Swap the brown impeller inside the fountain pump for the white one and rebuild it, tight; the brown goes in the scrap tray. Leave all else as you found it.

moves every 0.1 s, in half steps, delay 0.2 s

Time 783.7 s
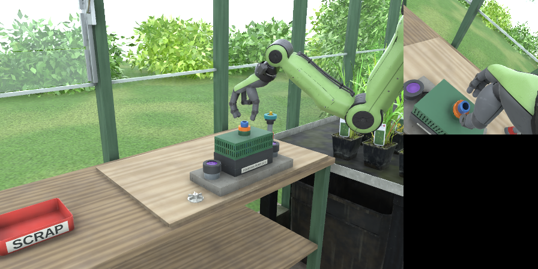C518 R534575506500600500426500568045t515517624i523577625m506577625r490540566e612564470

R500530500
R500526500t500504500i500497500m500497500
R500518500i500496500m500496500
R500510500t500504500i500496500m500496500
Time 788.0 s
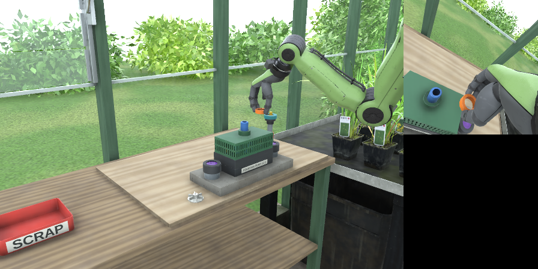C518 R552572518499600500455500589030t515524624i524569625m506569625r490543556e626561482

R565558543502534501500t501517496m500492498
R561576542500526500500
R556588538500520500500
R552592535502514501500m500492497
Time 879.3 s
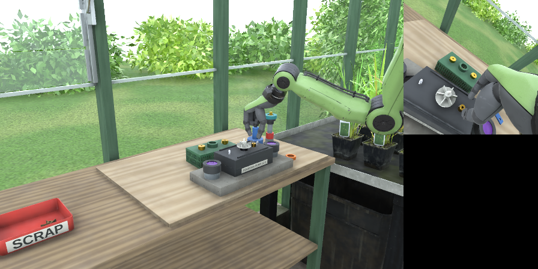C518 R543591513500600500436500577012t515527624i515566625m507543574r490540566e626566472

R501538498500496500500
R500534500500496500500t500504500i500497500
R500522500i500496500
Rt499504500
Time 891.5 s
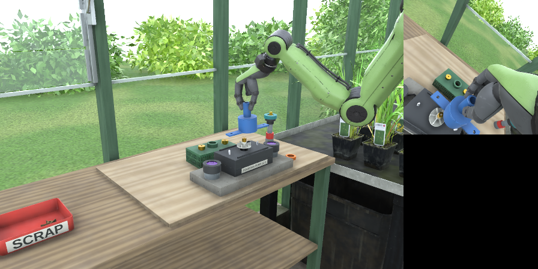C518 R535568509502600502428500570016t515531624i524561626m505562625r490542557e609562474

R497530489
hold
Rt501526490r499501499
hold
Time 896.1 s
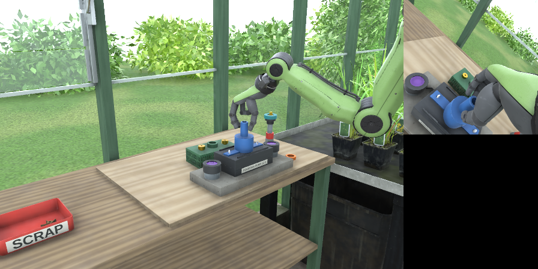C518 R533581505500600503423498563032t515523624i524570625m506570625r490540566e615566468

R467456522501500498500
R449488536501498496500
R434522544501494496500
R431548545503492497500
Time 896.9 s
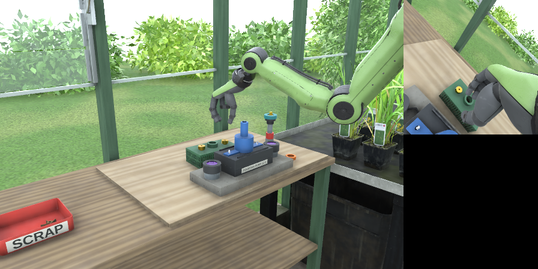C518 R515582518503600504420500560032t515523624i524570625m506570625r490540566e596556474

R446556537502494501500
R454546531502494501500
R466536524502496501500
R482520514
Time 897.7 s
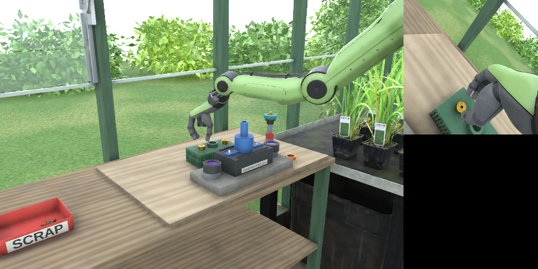C518 R499598528504600506417500555032t515523624i524570625m506570625r490540566e582545478

hold
R500516500500498500500
R501532498
R501536498
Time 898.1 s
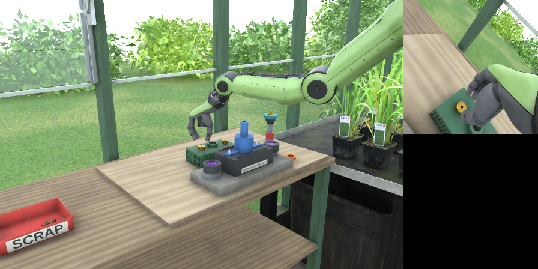C518 R499599528504600506417500555032t515523624i524570625m506570625r490540566e583545478

R498530499500498500500t500503500i500497500m500496500
R498520499i500496500m500495500
R500512500t500503500m500495500
Rt500503500i500496500m500495500
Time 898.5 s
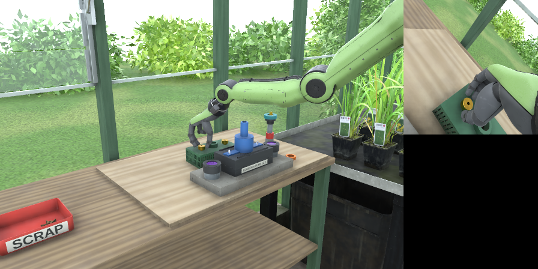C518 R499606528504600506416500554027t515525624i524568625m506567625r490540566e581544478

Ri500496500m500495500
R500500500t500503500i500496500m500495500
Rt500498501i500496501m500499500
Ri500496500
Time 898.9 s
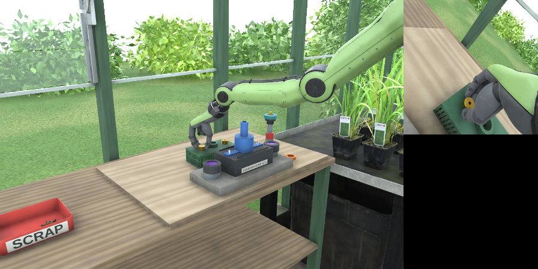C518 R499606528504600506416500554020t515527624i524563625m506562626r490540566e581544478

Rt500499500i500495500m500501500
Rt500505499i499498499m500498499
Rt501511498i499496499m500495499r500500499
R501496498r500500497
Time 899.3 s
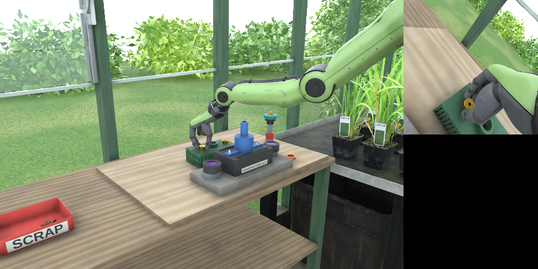C518 R499606528504600506416500554020t515526625i524560626m506562625r490540566e581544478

R501480498i499495499m500496499
R504462495t501510497i499494497m500495497r500500497
R513454483t501512497i499493497m500494497r500500497
R524458467
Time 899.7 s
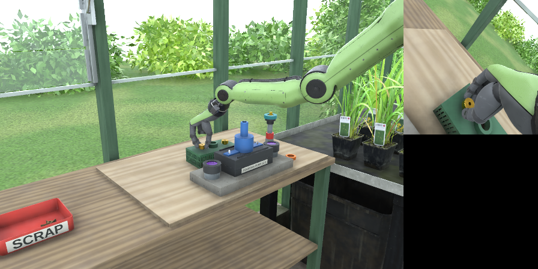C518 R499602528504600506416500554018t515528624i524560626m506561625r490540563e583546478

R533466449500496500500t501514496r500500497
R540472438500494500500t502516496i498493498m499493497
R547480428500490500500t502518495i498492498m499492497r500501497
R550482425500488500500t502517495
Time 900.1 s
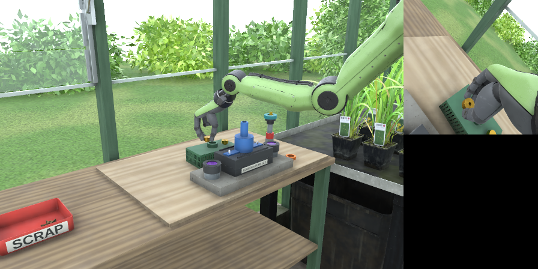C518 R506595518503600506415500552017t515528624i524560625m506560625r490541559e592555473

R553486421499488498500i499491497r500501498
R551490423499488498500r500501499
R544496433500488500500
R531500448500490500500
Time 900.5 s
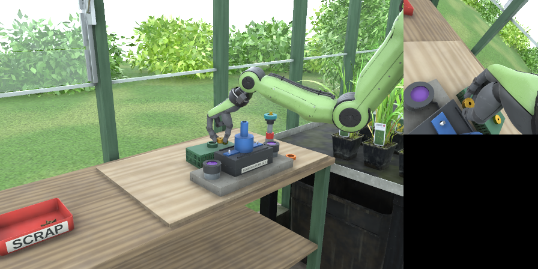C518 R517592502503600506410500545016t515529624i524560625m506560625r490542556e603563463

R516500473
R505500491
hold
hold
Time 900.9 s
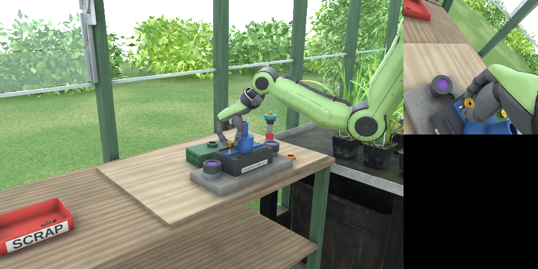C518 R522592496503600507409500540016t515529624i524560625m506560625r490542556e607566459

hold
hold
R496506499500498500500
R496514501
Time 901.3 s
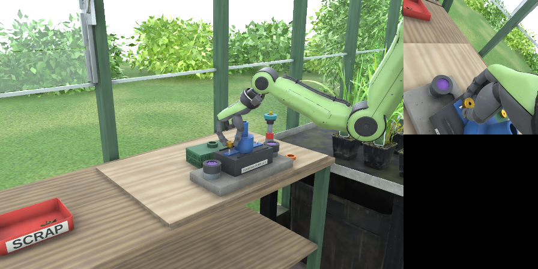C518 R521592496503600506409500540016t515529624i524560625m506560625r490542556e607566459

R496520501
R500522500
R501516498t501514496i498492497m500493496r500501499
Rt501511497i498494498m500494497
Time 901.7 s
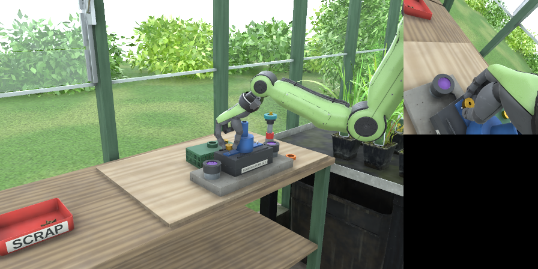C518 R521595496503600506408500540016t515529624i524560625m506560625r490542556e608566458

Rt501512497
Ri499494498m500495498
Rt501509498i499496499m500496499
Rt501503500i500499500m500499500
Rt500499500i500501500m500501500
Rt500498500i500502500m500502500
Rt500497500i500503500m500503500
Rt500496500i500504500m500504500
Rt501497500i500507500m500507500r500498504
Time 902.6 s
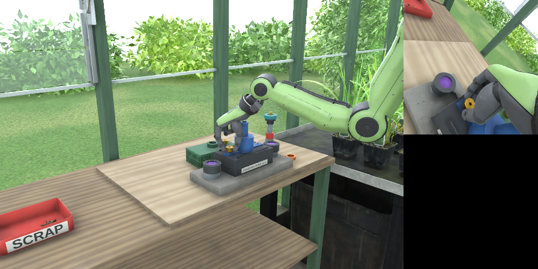C518 R521596496503600506408500540021t514526624i524562625m506563625r490543555e608566458

Rt501499500i500506500m500505500r500497506
Rr500498508
Rt500501500
Rr500500504
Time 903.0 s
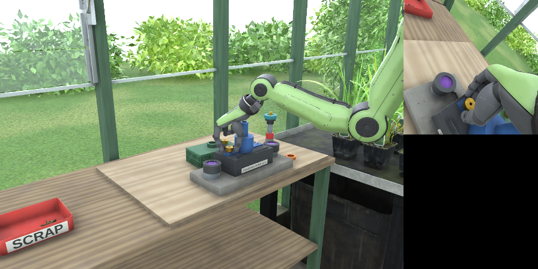C518 R521596496503600506408500540031t515523625i524569625m506569625r490541560e608566458

hold
hold
R522498512505500497500r500500501
R537498525509500496500
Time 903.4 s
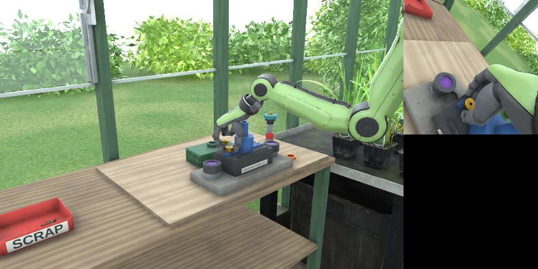C518 R521596496503600506408500540031t515524625i524569626m506569625r490540565e608566458

R508498529
R469500521500500500500
R450500480491500504500
R459500439484500506500
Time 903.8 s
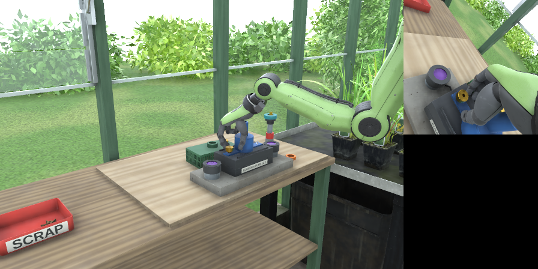C518 R522596501504599510408500540031t515524625i524570626m506569625r490540566e608566461

R497498435488500507500
R534498462497500503500t507508500
R551502516507500496500t502502500
R541502563515500492500
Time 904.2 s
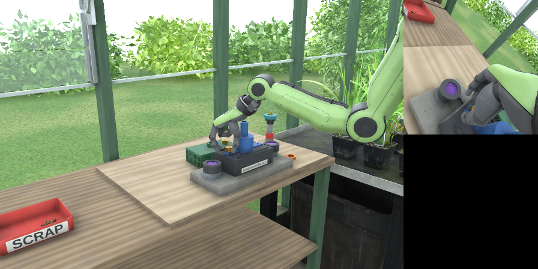C518 R520596490501600503408500540031t515523625i524570626m506569625r490540566e608567454

R504504568512500493500
R468504539502502499500m500496499
R453498483491502504500
R461498437484500506500
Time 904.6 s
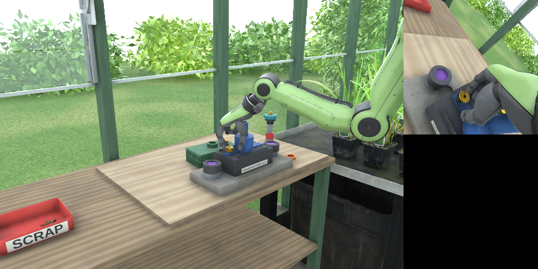C518 R522596501504599510408500540031t515524625i524570626m506570625r490540566e608566461

R497498435
R533498464t505507499
R551500518509500498500t501502500
R541500563516500494500
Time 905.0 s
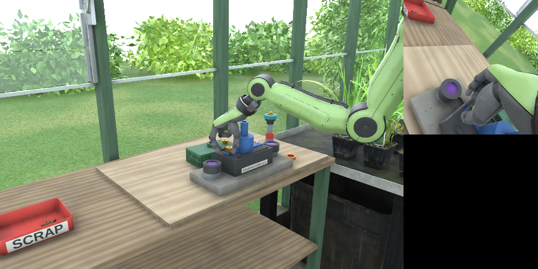C518 R520596490501600503408500540031t515523625i524570626m506569625r490540566e608567455

R505504566512500493500
R468504539503500497500
R452500485491500504500
R461498439484500506500
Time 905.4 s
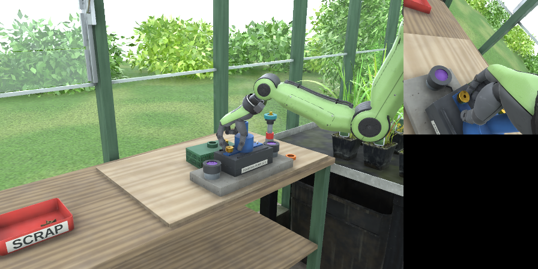C518 R522596501504599510408500540031t515524625i524570626m506570625r490540566e608566461

R499498435488500505500
R533496464t505507499
R549502518507502498500t501502499
R541502563516500494500
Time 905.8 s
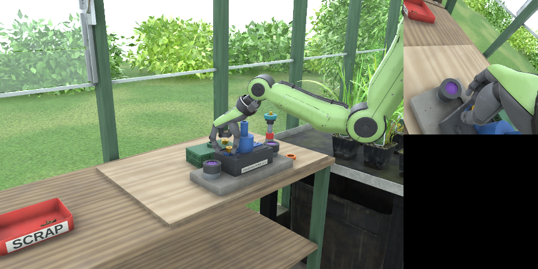C518 R520596490501600503408500540031t515524625i524570626m506569625r490540566e608567455

R505504566512500493500
R468504539503500497500
R451498482491500504500
R461498437484500506500
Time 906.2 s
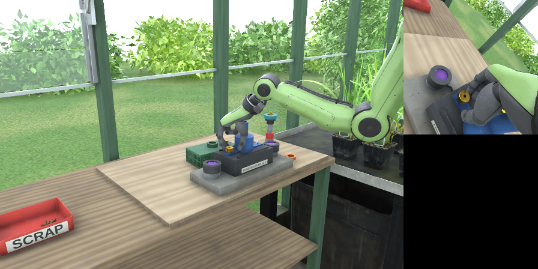C518 R522597501504599510408500540030t515524624i524570626m506570625r490540566e608566461

R499498435488500505500
R535498464t506507500
R549502518509500498500t501502500
R539500563516500494500
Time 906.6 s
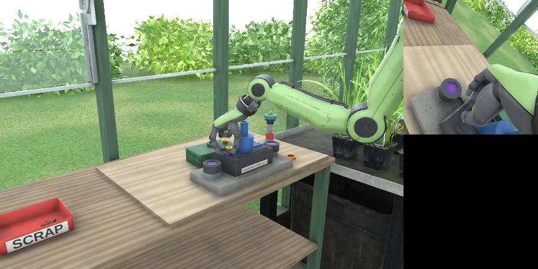C518 R521596490501600503408500540031t515524624i524570626m506569625r490540566e608567455

R505504566
R468504539t500499500
R452500485491500504500
R461498439484500506500
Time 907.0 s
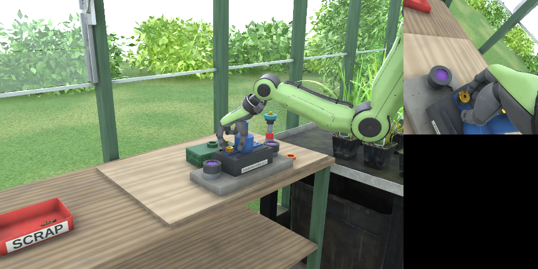C518 R522597501504599510408500540030t515524624i524570626m506570625r490540566e608566461

R499498435488500505500t503503500
R535496464t505507500
R549500518509500498500t501502500
R539500563516500494500
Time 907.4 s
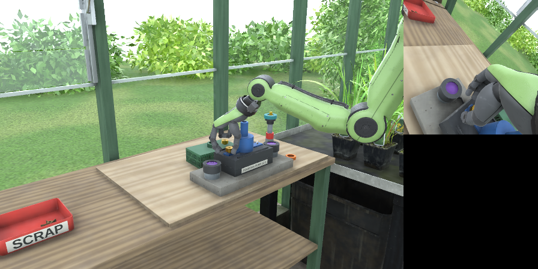C518 R521596490501600503408500540031t515524624i524570626m506569625r490540566e608567455

R505504566
R471504546
R469500521
R486498506
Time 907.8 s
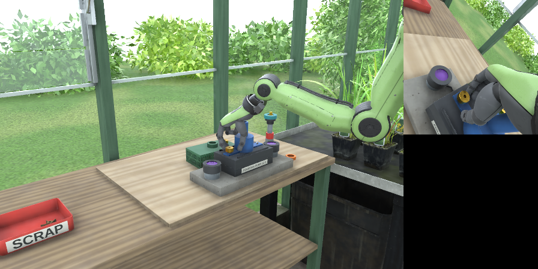C518 R522597501504599510408500540031t515524624i524570626m506570625r490540566e608566461

R498498499500500500500
hold
R499500496
R483500464491500504500
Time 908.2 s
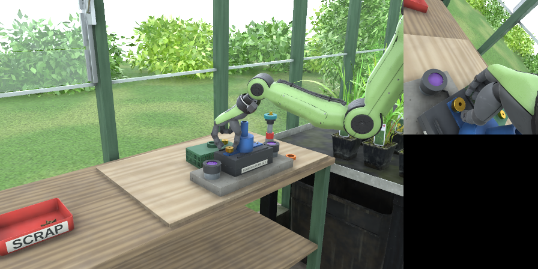C518 R520596502504599510408500540030t515524624i524570626m506569625r490540566e606565462

R473498432484500506500
R500496434488500505500
R532498461t507507500
R549502518509500496500t502502500
